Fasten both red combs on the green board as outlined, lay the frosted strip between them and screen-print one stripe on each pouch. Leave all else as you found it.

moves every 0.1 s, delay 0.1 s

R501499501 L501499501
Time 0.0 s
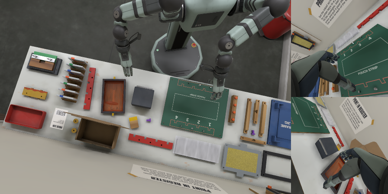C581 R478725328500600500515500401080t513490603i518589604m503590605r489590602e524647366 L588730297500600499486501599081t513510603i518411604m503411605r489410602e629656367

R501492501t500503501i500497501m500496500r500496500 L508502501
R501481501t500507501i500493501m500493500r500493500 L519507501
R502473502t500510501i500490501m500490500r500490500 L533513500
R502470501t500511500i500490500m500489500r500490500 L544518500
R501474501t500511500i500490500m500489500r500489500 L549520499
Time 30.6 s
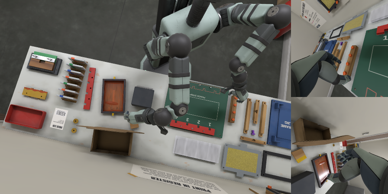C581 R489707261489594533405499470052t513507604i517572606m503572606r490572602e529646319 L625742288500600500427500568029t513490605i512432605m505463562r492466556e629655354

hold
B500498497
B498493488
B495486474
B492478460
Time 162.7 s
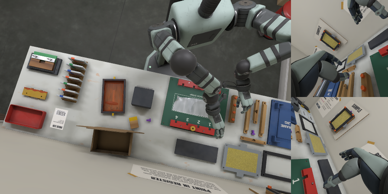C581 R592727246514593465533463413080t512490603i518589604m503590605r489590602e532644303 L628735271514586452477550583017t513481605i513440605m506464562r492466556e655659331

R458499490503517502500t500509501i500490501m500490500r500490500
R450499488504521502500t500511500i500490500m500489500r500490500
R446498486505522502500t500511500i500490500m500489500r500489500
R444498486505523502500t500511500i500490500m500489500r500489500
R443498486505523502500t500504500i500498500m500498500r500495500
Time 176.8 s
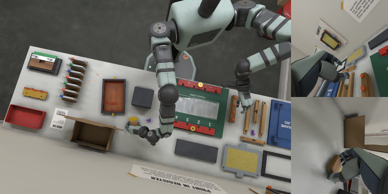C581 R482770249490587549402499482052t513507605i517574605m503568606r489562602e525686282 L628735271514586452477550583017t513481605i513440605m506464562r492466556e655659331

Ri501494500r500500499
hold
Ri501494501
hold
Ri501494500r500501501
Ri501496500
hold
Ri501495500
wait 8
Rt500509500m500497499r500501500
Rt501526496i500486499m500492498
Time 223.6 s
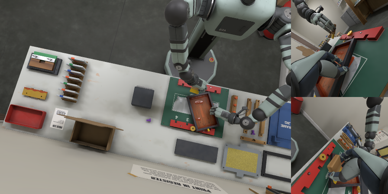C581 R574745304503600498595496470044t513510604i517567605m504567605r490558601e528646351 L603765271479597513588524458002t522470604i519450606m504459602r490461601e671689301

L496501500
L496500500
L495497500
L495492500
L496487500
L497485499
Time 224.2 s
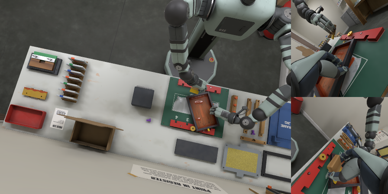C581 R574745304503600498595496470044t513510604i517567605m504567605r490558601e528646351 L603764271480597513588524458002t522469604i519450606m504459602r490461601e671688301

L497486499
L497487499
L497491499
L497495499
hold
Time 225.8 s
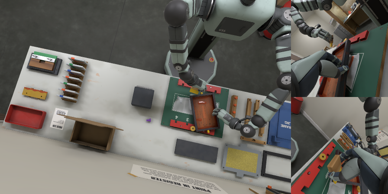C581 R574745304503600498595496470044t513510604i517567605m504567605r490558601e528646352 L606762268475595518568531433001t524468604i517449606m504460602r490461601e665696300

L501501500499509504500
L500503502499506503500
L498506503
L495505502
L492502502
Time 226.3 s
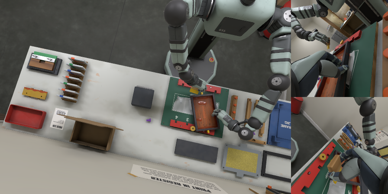C581 R574745304503600498595496470044t513510604i517567605m504567605r490558601e528645352 L606765267473594520560532427000t525467603i517448606m504461602r490461601e660703301

L490499505t481477489i500520492
L489499508
L488499506t480477488i498518492
L489500504t488473487i495519492m500502499
L489500502
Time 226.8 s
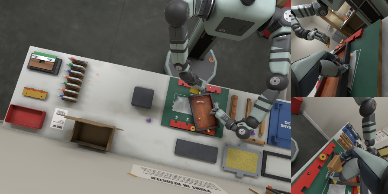C581 R574745304503600498595496470044t513510604i517567605m504567605r490558601e528646351 L603765269474594520560533427000t530467603i519450605m504461602r490461601e658704301

L491499500499501500500
L494500500498501494500t488483492i503516494m500499501
L497500499496500489500
L497499499497500491500
hold
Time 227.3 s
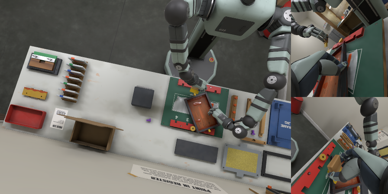C581 R574745304503600498595496470044t513510604i517567605m504567605r490558601e528646351 L602766269483597518562525425000t531459600i514452605m504463601r490461601e654703302

hold
L498499500499500500500
hold
hold
hold
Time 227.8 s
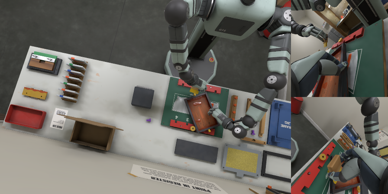C581 R574745304503600498595496470044t513510604i517567605m504567605r490558601e528646351 L602766269483597517562524425000t531459600i514452605m504463601r490461601e654702302

hold
L497498500
L497494500
L498490500
L498487500
L498486500t487484492i503516493m499500500
L498486500
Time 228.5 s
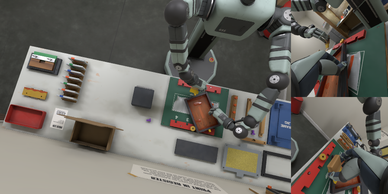C581 R574745304503600498595496470044t513510604i517567605m504567605r490558601e528646351 L601762269484597517562524425000t531458600i514452605m504463601r490461601e655699301

L498488500
L499492501
hold
hold
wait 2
L501499501500502501500
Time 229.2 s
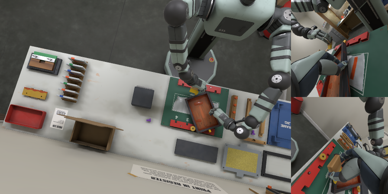C581 R574745304503600498595496470044t513510604i517567605m504567605r490558601e528645352 L601759268484597517562523425000t533458599i516453605m503463601r490461601e655696301

L502500501500504502500
L503501501500508504500
L504503500500512505500
L504503501500513506500e467533511
L502501504501509504500e474520511
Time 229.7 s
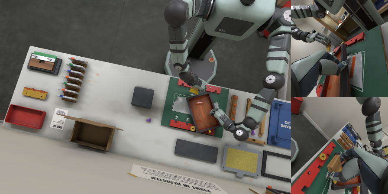C581 R574745304503600498595496470044t513510604i517567605m504567605r490558601e528645352 L602759267482596519553526419000t533458599i516454604m503463601r490461601e650703303

Le488509506
L501497505500501501500e497503502
hold
hold
L501500505
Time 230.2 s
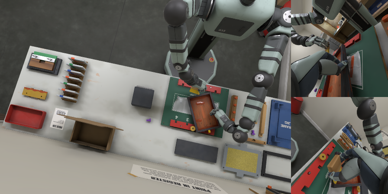C581 R574745304503600498595496470044t513510604i517567605m504567605r490558601e528645352 L602760267479596521546529416000t534457599i516455604m503463601r490461601e644708305

R500504501e497507500 L501503505e499505500
R500510501e497514500 L501509504e498513501
R500514501e499517499 L500513504e498517501
R500512501e500514499 L500511504e499514500
Le500507500
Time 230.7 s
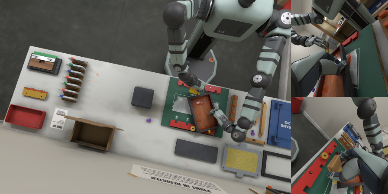C581 R574749304503600498595496470044t513510604i517567605m504567605r490558601e527650352 L602764268480596521545529416000t533455598i516457604m503463601r490461601e644712305

hold
R501499501
hold
hold
R501488501 L503500504500500500500t488489495
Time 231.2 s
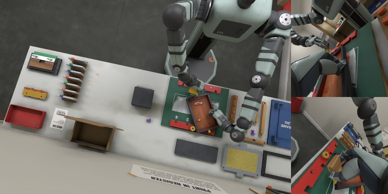C581 R574751304503600498595496470044t513510604i517567605m504567605r490558601e527651352 L602765268480596521545528415000t533454598i516456604m503463601r490461601e644713305

R501478501 Lt487497499i500506497m500495502r499495501
R501478501 L504500504t484514506i501494501m500486504r499488502
R501483500 L505499504t484525507i501486501m499484503r499485501
R501490500 L504498504t482529507i502485501m500485502r500485501
L503496503t480529505i503487501m500490501r500491500
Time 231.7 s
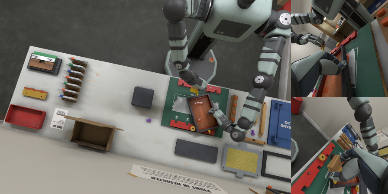C581 R574742305503600498595496470044t513510604i517567605m504567605r490558601e528647357 L603765268480596521545528415000t533460599i516451604m503452604r489451602e646710304

R500500500t500532492 L502492503t481522502i503492501r500494500
L500488503500499500500t480515500i503495500
L499489502500495500500t481508499
L498492503500492500500t481502499i500502500
L498495503499487500500t479497499i499504501
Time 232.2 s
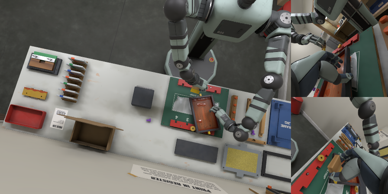C581 R574742304503600498595496470044t511510604i517567605m504567605r490558601e528647357 L604761269480596521549528418039t520491604i519437605m503442605r489441602e652703302

L498496504499484500500t479492498i499504500
Rt503532492 L498496504499482500500t480489498
L497496504499482500500t483488497
L497496503499482500500t486487497
L497496503499482500500t489488497
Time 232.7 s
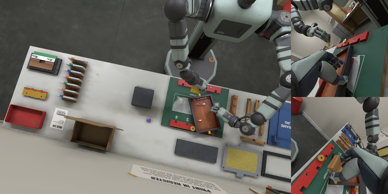C581 R574742304503600498595496470044t511510604i517567605m504567605r490558601e528647357 L605760270476596514572527436034t508488605i518441605m503442605r489441602e669692301

L497496503500482500500t497492499i500501500m501501500r500501500
L498497503500482500500t506485498i499508499m501504499r500505500
Rt504532492i500483497 L498497503499482500500t509479495i499513497m501507498r500506500e524500505
L500497504500482499500t506484495i499509497m500505498
L501497505500481499500t502507502i500494501m500496501r500496500
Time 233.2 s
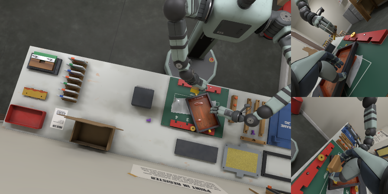C581 R574742304503600498595496470044t512510605i517567605m504567605r490558601e527647357 L604759271474596505590526464014t510473603i517448604m504445604r489445602e683689303

L501497504500482499500r500495500
L501498504500485499500
L500498503500487500500t500505501
L500499502500490500500
L500499502500494500500
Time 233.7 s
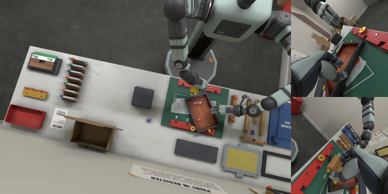C581 R574742304503600498595496470044t513510605i517567605m504567605r490558601e528647357 L604759272475597498597525493025t512479605i517442605m504442605r489441602e693689307

hold
hold
hold
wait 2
L497503502500497499500
L495506503500495499500
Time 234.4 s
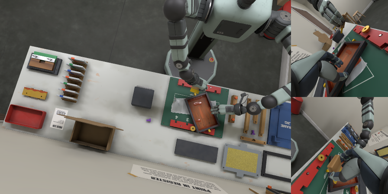C581 R574742304503600498595496470044t513510605i517567605m504567605r490558601e528647357 L604758273475597496597525499025t512480605i517442605m504442605r489441602e694688307

L495507503500495499500
L496508502500496499500
L497509501
L499508501
hold
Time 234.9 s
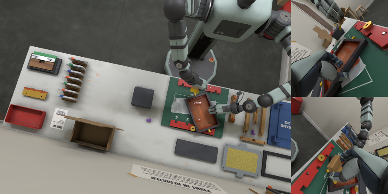C581 R574742304503600498595496470044t513510605i517567605m504567605r490558601e528647357 L602763273477597495597523506025t512480605i517442605m504442605r489441602e692690306

hold
hold
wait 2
Lt500495500i500503500m500504500r500504500
Lt500493500i500504500m500505500r500505500
Li500504500m500505500r500505500
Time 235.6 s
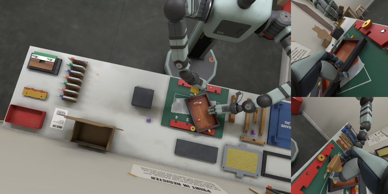C581 R574742304503600498595496470044t513510605i517567605m504567605r490558601e528647357 L602764273477597495597523506022t512478605i517443605m504443605r489443602e692691306

Lt500494500i500504500m500505500r500505500
L500500501t500500499i500504500m500505500r500505500
Li500504500m500505499r500505500
Li500505500m500506499r500506500
Lt500501500i500505500m500505500r500506500
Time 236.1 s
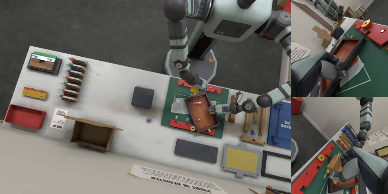C581 R574742304503600498595496470044t513510605i517567605m504567605r490558601e528647357 L602764273477597495597523506012t513475604i517449605m504451605r489451602e692691306

Li500502500m500504500r500506500
Li500499499m500504500
Lt500493498i500504498m500501499r500503500
Lt501482495i500510497m500503498
Lt503474489i499515494m500505496
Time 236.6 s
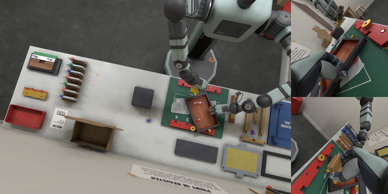C581 R574742304503600498595496470044t513510605i517567605m504567605r490558601e528647357 L602764273477597495597523506009t513475604i517452605m504455605r489458603e692691306

Lt503474489i499516494m500507496
Lt502474489i499517493m500508496r501506497
hold
Lt502475489
hold
hold
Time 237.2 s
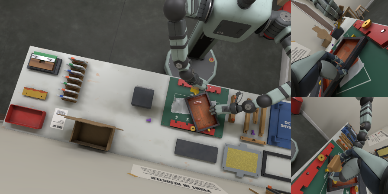C581 R574742304503600498595496470044t513510605i517567605m504567605r490558601e528647357 L602764273477597495597523506006t515473604i521453605m503456604r489459602e692691306

L500498501500500499500
L500498500500501498500
L501498499
L502498499500502500500e498503499
L503499498500503500500t499473488i495517492m501506497e498503499
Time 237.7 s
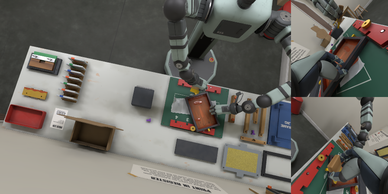C581 R574742304503600498595496470044t513510605i517567605m504567605r490558601e528647357 L602764273479598495598521505006t515474604i521454605m503457604r489459602e691690306

L503499497500503500500e498503499
L503499497500504500500
L504499496499504500500
L503499497499503500500
L502499498500502500500
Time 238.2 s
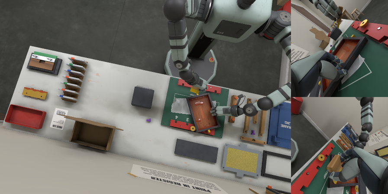C581 R574742304503600498595496470044t513510605i517567605m504567605r490558601e528647357 L604764271479598497598521499006t515473604i519453605m503456604r489459602e691691306

L502499499500502500500
hold
hold
Lt498474488i497518491
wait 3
R490497503 Lt499486495i499509496m501503498r501502499
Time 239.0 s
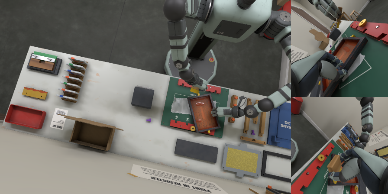C581 R574742304503600498595496470044t513510605i517567605m504567605r490558601e528647357 L605764270479598497598521496006t514473604i518453605m503456605r489459602e690691305

R478495506 Lt501500500i501500500m500501500r500501500
R466494510 L500498501t500501500i500499500m500499500r500499500
R459493511 L500497501
R455491511 L500496501t499500500i500499500m500499500r500498500
R454491511 L500496501i500499500m500498500
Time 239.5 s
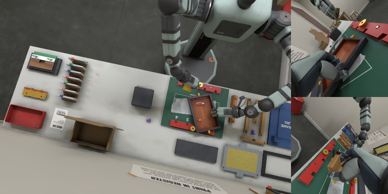C581 R560739307504600498595496470044t513510605i517567605m504567605r490558601e521646365 L605763270479598497598521496010t514476604i518452606m503455605r489458602e690690305

R455492512t504534490i500481496m500486496 L500494501t500504500i500495500m500495500r500495500
R458492511t504533491i500482497 L500492501t499506499i500492499m500489500r501492500
R464492509m500487497 L500487502t499505500i499493500r500489500
R470494507t502532491 L497482502500498501500t499501500r501492500
R479496506 L489486504500492502500t499498500r500493500
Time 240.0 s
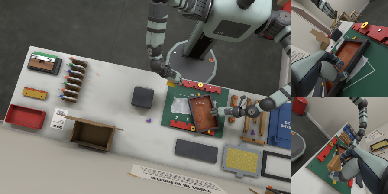C581 R537735313504600498595496470044t515510605i517567605m503567605r490558601e514646376 L604759270479598497598521496023t513481604i518445605m503446605r489450602e691688306

R487497504 L480494507500486502500
L475497509499484502500r500497500
R499499501 L473499510499483503500
Rt500531492 L473499510499482503500
L474500510499482503500e483506494
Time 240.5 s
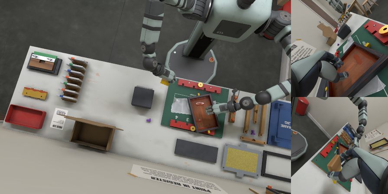C581 R530734314504600498595496470044t515511604i517568605m503567605r490558601e513647378 L593756273476597491595525519023t513479604i517443606m503443605r490443602e688687305

L473499510499482503500e478507493
L473499510499482503500
R501499501499500500500 L473499509498483502500
L473500509498483502500
L473500509499482503500
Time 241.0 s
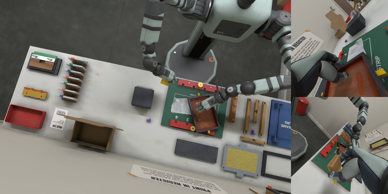C581 R530734314503600497595496470044t514511604i517568605m503567605r490558601e513647378 L578755277476595481582530549023t513479604i517443606m503443605r490442602e676689302

L473499509499482503500
L474499509499482502500
L474498509499482503500e452512505
L475499509498484503500e454516508
Rt500531492 L479499507498486502500
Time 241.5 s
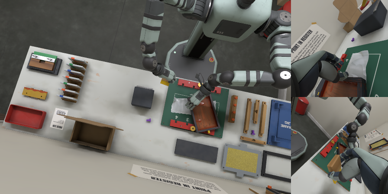C581 R530734314503600497595496470044t514511604i517568605m503567605r490558601e513646378 L563755282479594472560535572023t513479604i517443606m503443605r490442602e651692302

R502499501 L484501506499488502500
L489504505500491501500
L495508503500495500500
L498511502
L501512501
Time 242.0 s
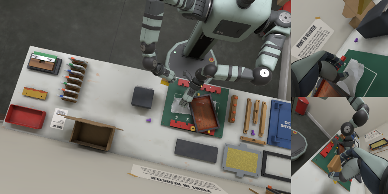C581 R530734314504600497595496470044t513511604i517567605m503567606r490558601e513647378 L554757284482593467544537582023t513479604i517443606m503443605r490442602e635698307

L501512501
L501511501
L501509501
L502505501
hold
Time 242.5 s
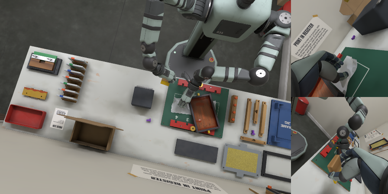C581 R530734314503600497595496470044t513511604i517567605m503567606r490558601e513647378 L554764284483593467544537582023t513479604i517443606m503443605r490442602e634701307

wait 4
R502499501
hold
hold
hold
L502500501500499501500
L502502501
L502503501
